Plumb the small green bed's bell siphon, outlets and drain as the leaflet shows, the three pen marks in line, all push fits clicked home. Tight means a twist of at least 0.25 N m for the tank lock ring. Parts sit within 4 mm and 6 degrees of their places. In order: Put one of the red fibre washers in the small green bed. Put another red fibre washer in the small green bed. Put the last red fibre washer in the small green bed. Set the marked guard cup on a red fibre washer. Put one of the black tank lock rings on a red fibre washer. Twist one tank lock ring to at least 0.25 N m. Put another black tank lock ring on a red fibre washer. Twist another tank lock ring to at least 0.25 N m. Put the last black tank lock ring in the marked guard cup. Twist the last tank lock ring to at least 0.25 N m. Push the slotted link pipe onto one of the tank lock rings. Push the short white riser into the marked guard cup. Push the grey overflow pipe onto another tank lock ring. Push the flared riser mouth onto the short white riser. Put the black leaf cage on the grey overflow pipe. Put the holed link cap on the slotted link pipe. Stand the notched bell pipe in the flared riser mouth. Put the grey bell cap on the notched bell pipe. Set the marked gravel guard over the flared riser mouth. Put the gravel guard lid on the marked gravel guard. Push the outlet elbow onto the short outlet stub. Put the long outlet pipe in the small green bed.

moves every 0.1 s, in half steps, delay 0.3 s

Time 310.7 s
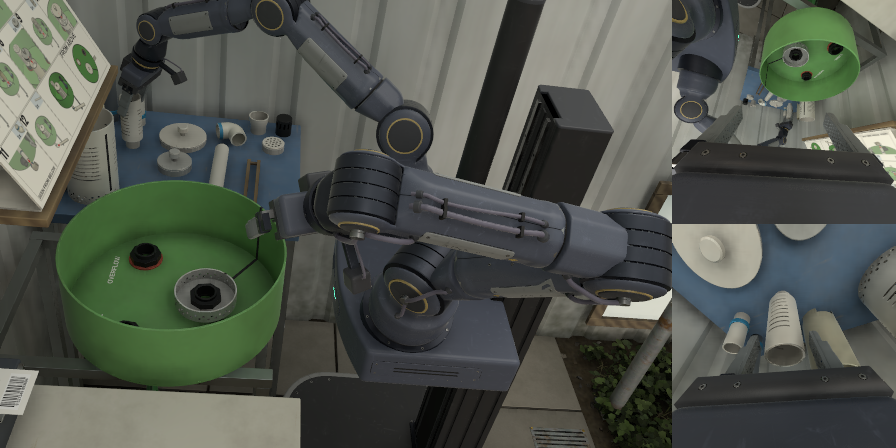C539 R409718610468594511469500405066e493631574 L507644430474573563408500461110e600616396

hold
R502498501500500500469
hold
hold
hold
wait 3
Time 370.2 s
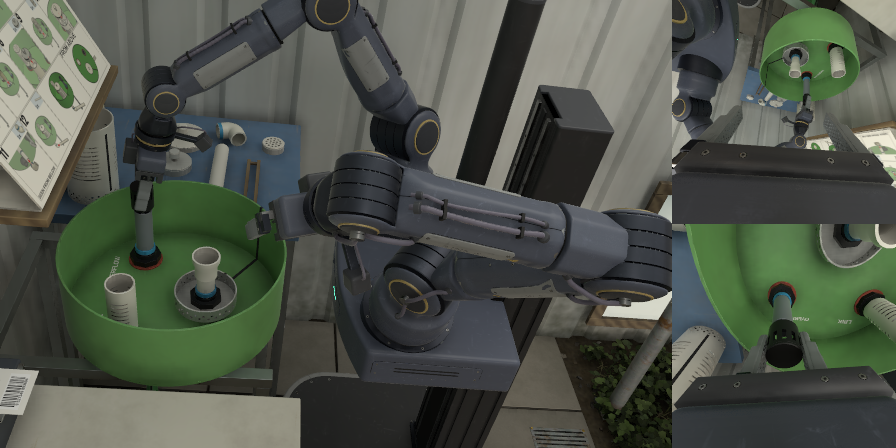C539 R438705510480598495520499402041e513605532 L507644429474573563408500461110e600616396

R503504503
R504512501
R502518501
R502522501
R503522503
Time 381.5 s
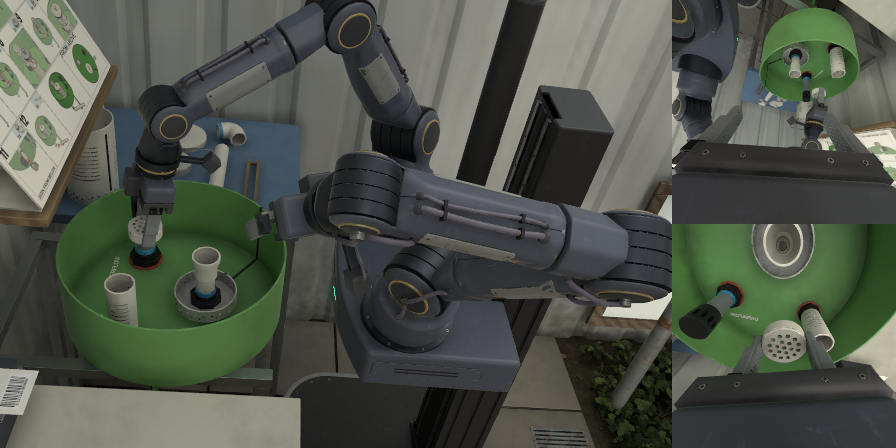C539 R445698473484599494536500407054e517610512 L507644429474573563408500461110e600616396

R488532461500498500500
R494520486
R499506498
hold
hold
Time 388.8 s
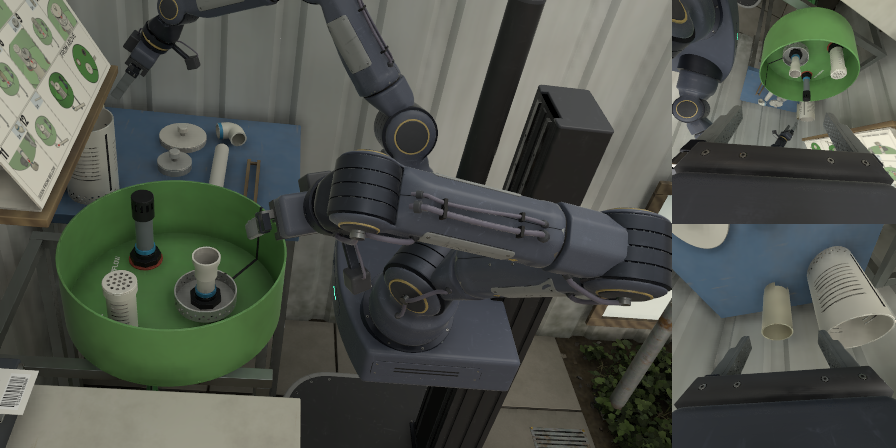C539 R407695593445583505490500400090e504614567 L507644430474573563408500461110e600616396

R481524501
hold
hold
hold
hold
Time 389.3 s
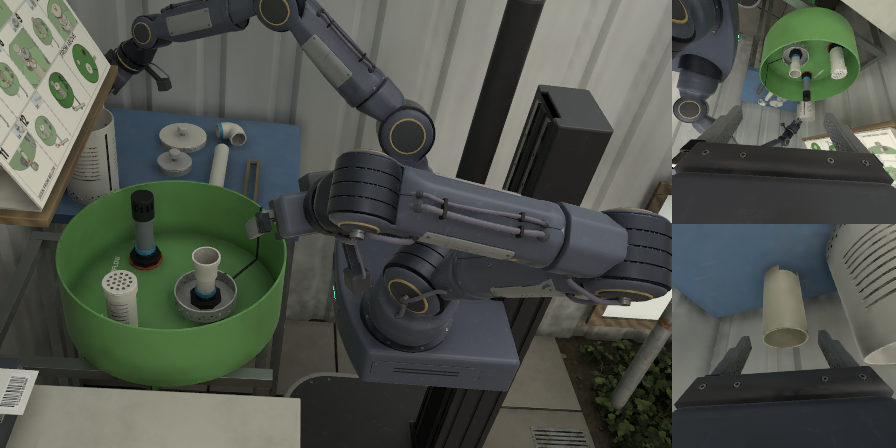C539 R395707596442581508486500401090e495624568 L507644430474573563408500461110e600616396

hold
R501498498
hold
R501500498
hold
hold
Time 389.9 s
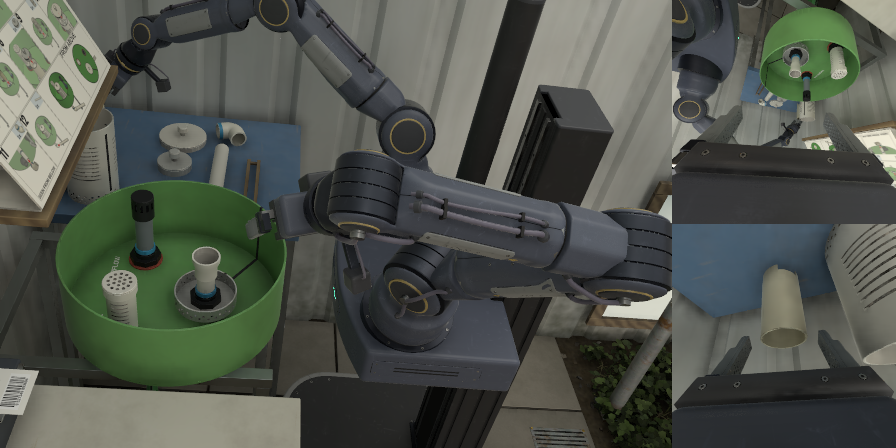C539 R395706596442581508486500401090e495624568 L507644430474573563408500461110e600616396

hold
R493512502
R482528503
R476538506
R476536506
R478534506502500501500
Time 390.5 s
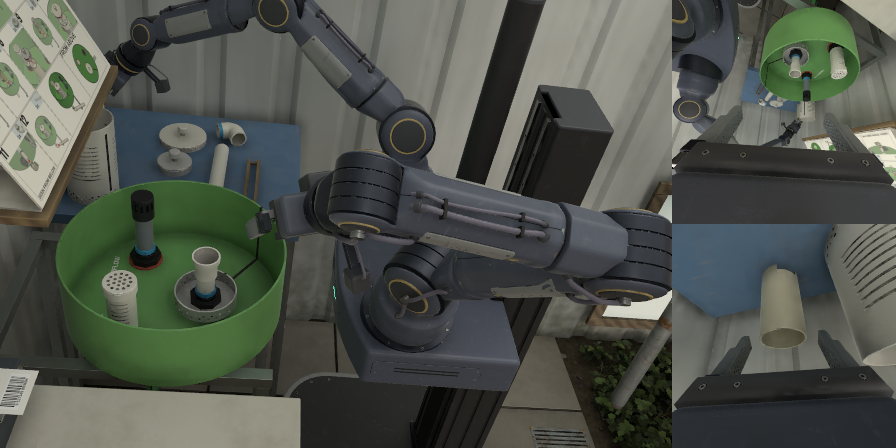C539 R393710596442581508486500401090e493628568 L508644430474573563408500461110e600616396

R480530505
R489516503
hold
hold
hold
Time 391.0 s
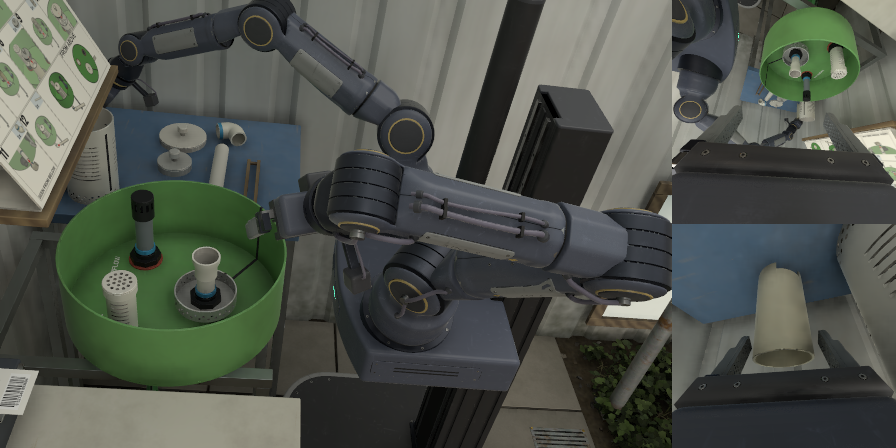C539 R387718597442581508486500401090e488637569 L507644430474573563408500461110e600616396

R502498501500500500469
hold
hold
hold
hold
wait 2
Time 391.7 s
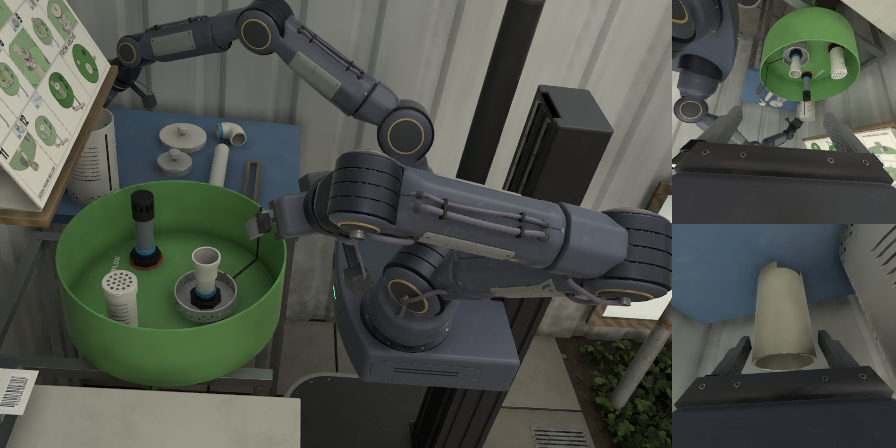C539 R387718597442581508486500401073e488637569 L507644430474573563408500461110e600616396

hold
R504496499
R513476497
R524450494499498502500
R548428491499494502500
R570424486500490500500
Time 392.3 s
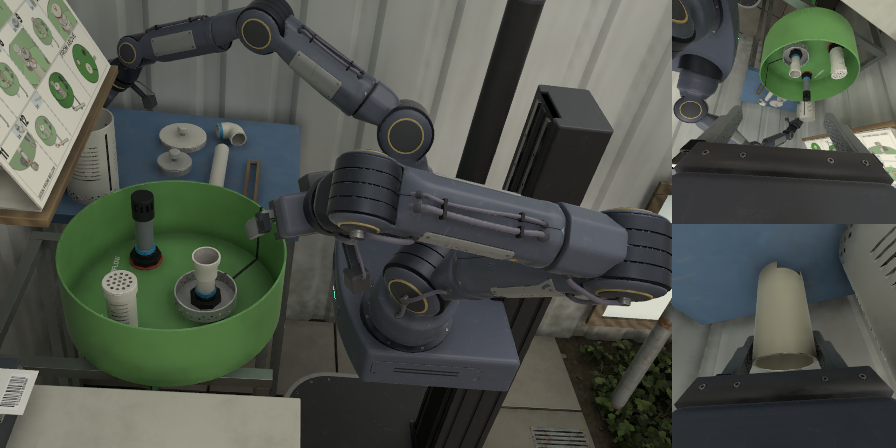C539 R388717597442581508486500401072e489635568 L507644430474573563408500461110e600616396

R582430481500490500500
R589434479500490500500
R590438473500490500500
R590442467499488498500
R591448457499488498500
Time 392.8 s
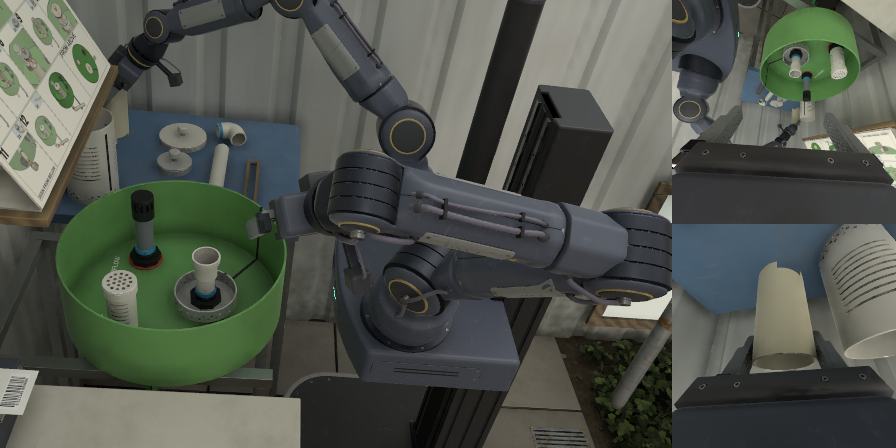C539 R408697592440580504494500400072e506614570 L508644430474573563408500461110e600616396

R585454447500490500500
R580460435500490500500
R577464426501490498500
R570472418501490498500
R566476410500488500500
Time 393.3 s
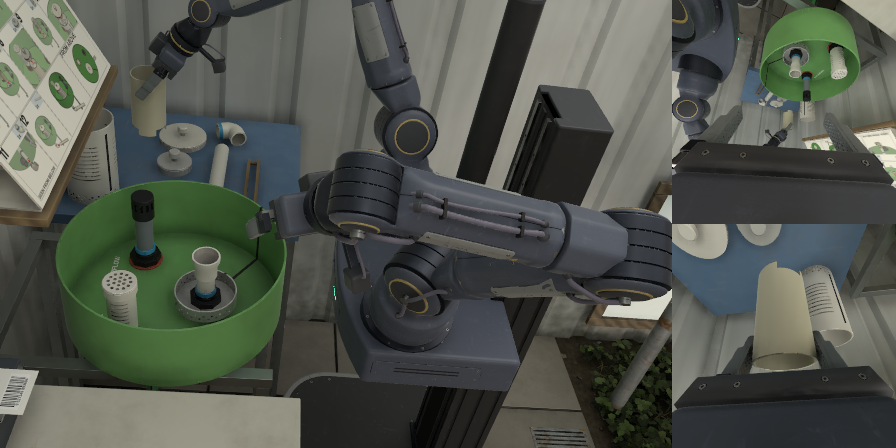C539 R428686580441580498503500400072e529598569 L508644430474573563408500461110e600616396

R562480405498488499500
R556484403498490499500
R552488402500490500500e541490488
R549490397500488500500
R545490396500488500500
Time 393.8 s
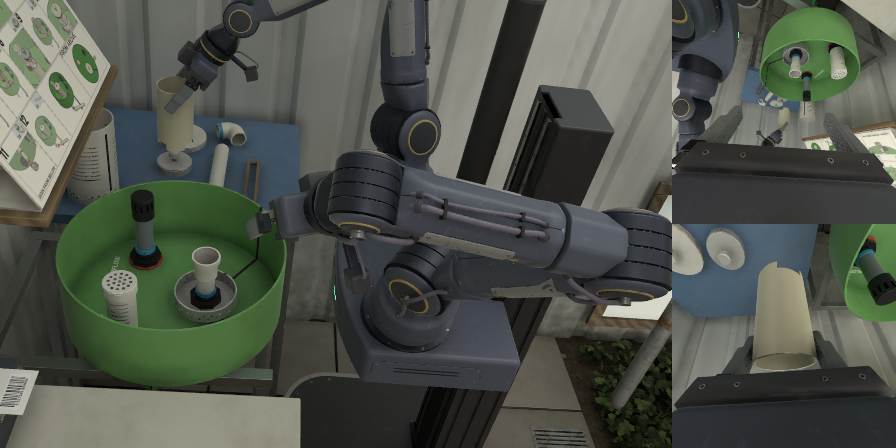C539 R446680554442581492514500401072e546593567 L508644430474573563408500461110e600616396

R543494398500490500500
R540496395498490499500
R538496392498488499500
R534498393500488500500
R532500393500490500500
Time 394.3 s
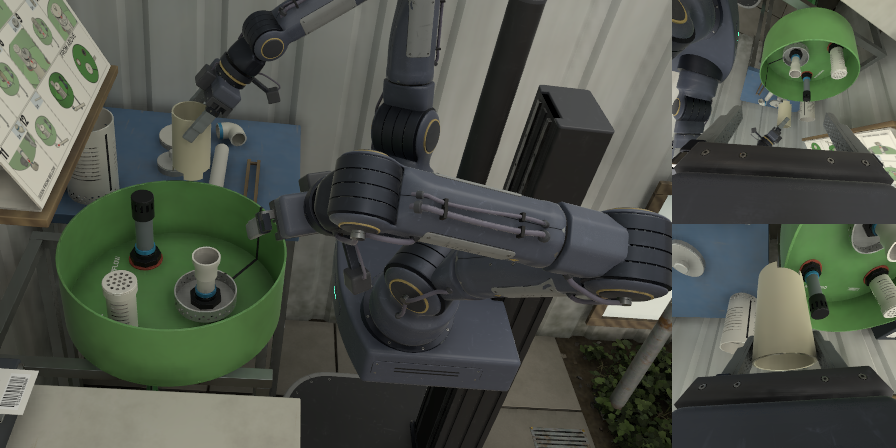C539 R457678529442581487523500403072e553591563 L508644430474573563408500461110e600616396

R531504395498490499500
R532508393498488499500
R528514398500488500500
R526522406500490500500
R521530431
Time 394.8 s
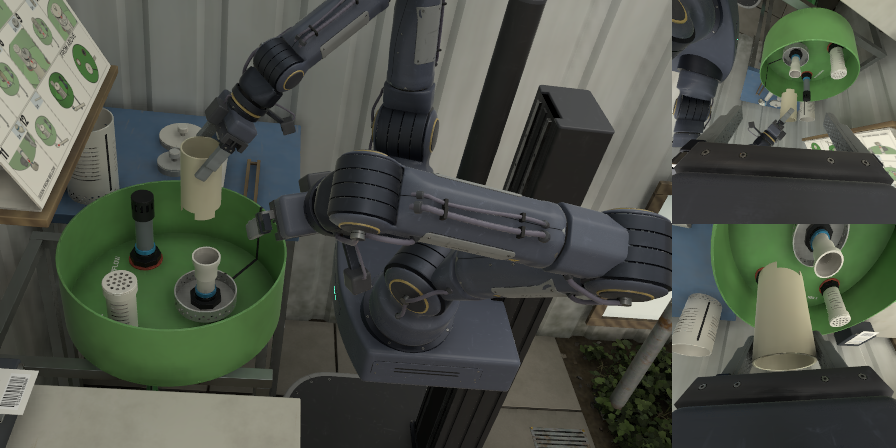C539 R465679500444581481532500405072e552589550 L508644430474573563408500461110e600616396

R513532460498496499500
R507522483
hold
hold
hold
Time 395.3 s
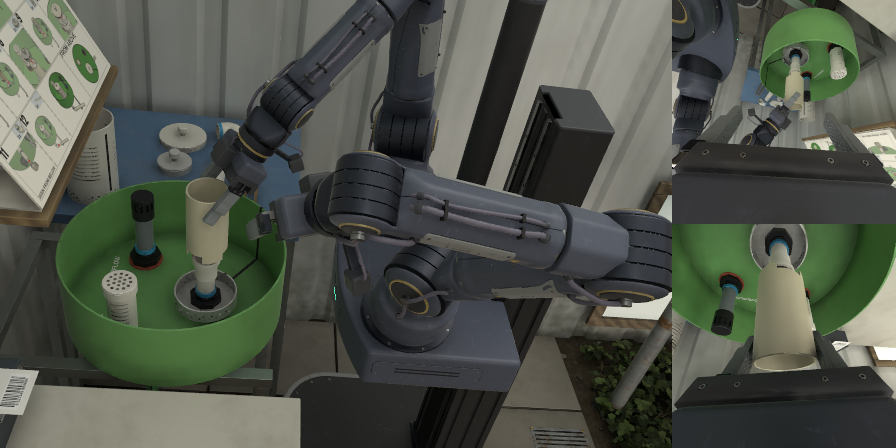C539 R470686484446581478538500407072e550590535 L508644429474573563408500461110e600616396

R501498502
hold
hold
R501498504
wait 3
R501502502502500501500
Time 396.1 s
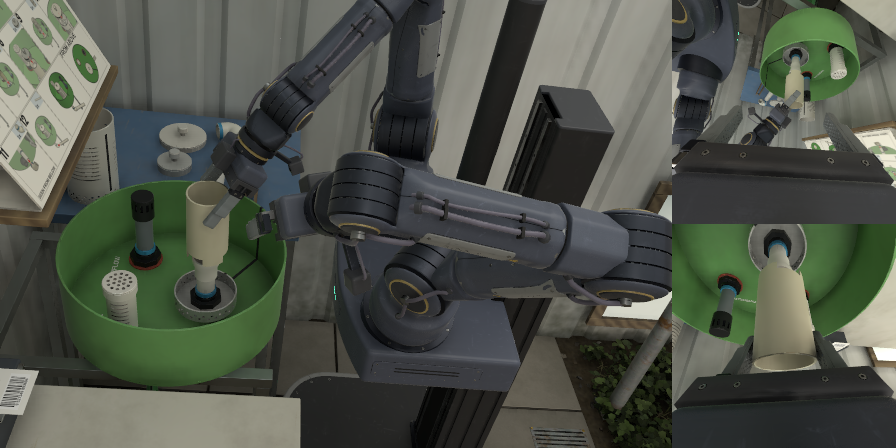C539 R470686484446581478538500407072e550590535 L508644429474573563408500461110e600616396

R499506502
R499524502
R501542502
R501562502
R502574501
R501580502
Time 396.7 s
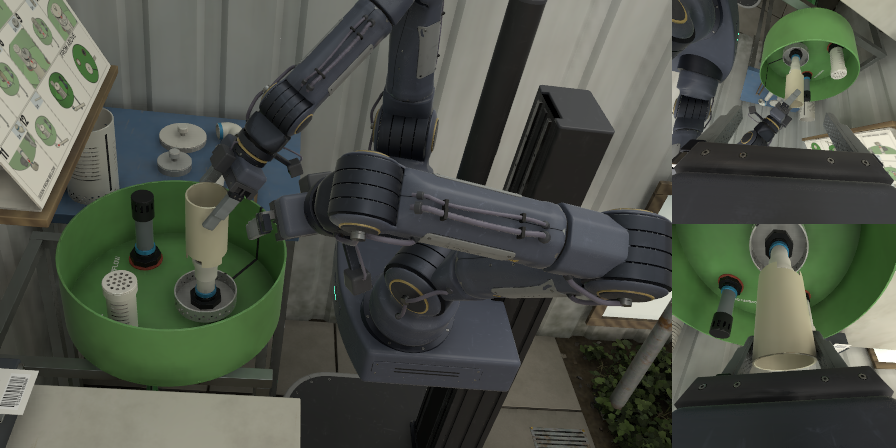C539 R469692484446581478538500407072e548591531 L508644429474573563408500461110e600616396

R503580503
R501572502
R501558502
R501534502
hold
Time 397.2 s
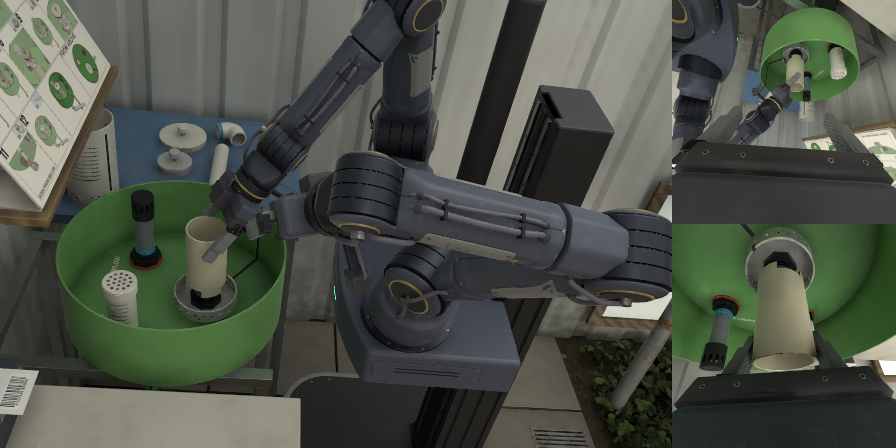C539 R469710484446581478538501407072e543599509 L508644429474573563408500461110e600616396

R501502502501500498500
hold
hold
R503502503501500498516
hold
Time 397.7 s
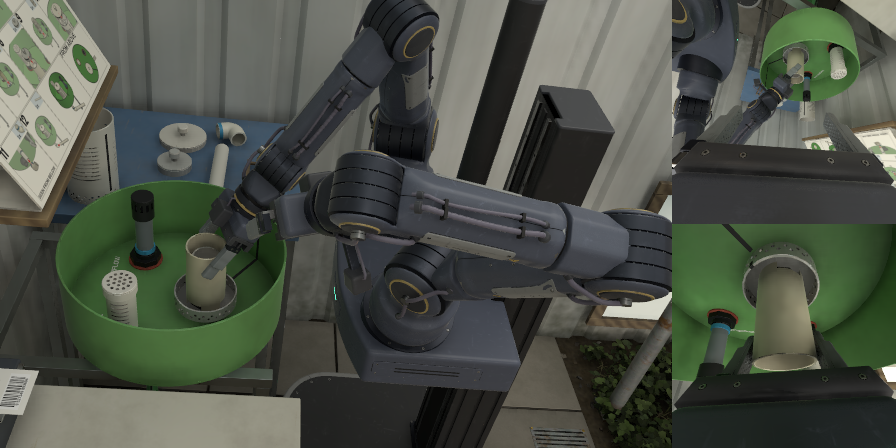C539 R469716484445581478538500407072e541602505 L508644429474573563408500461110e600616396

hold
hold
hold
R500498500500500500500
R504494501
R516476509
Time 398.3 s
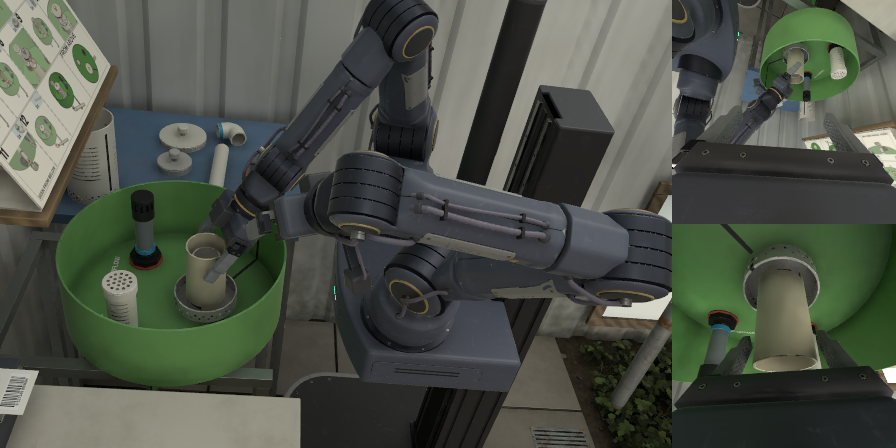C539 R470717484446581478538500407088e541602505 L508644429474573563408500461110e600616396

R529452516500500500460
R534430526501500498460
R534422534502500494460
R516438546505500491460
R495458557505500489472
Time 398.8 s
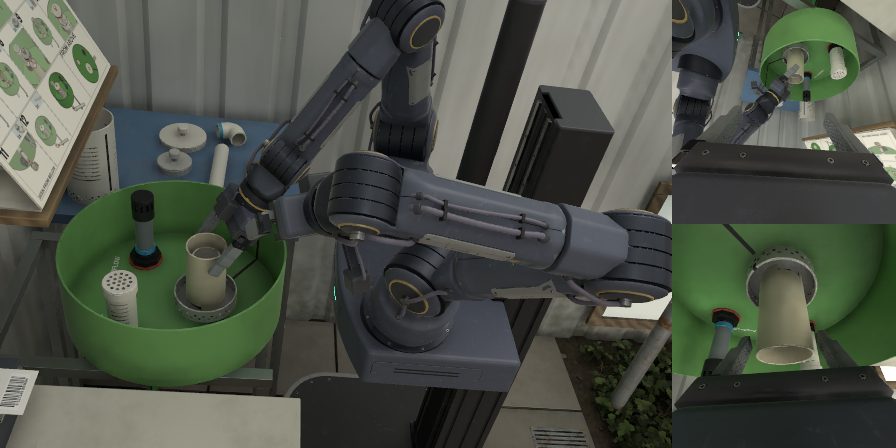C539 R473710486446582479538501407088e548595516 L508644429474573563408500461110e600616396

R477478575505500489500
R468492595506500487500
R464504606506500485500
R463510604504502485500
R462512606504502485500
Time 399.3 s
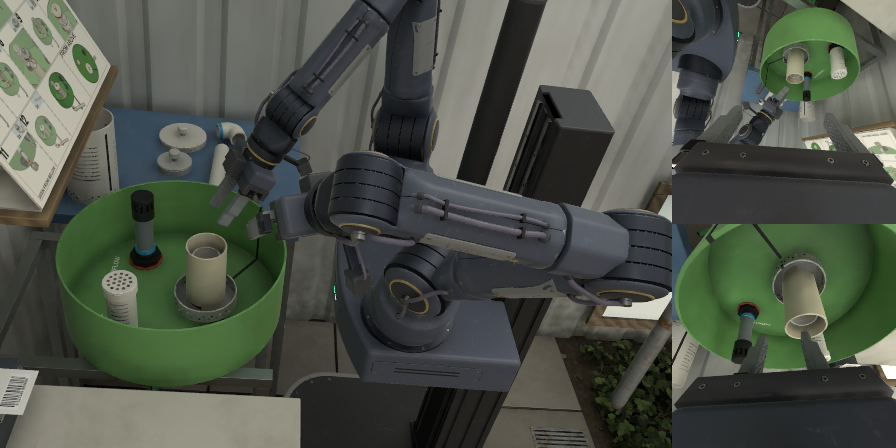C539 R473698501454587482538501407045e544590546 L508644429474573563408500461110e600616396

R462514608506500485500
R462516606506500485500
R462518608506500485500
R463518604506500485500
R463520604508500486500
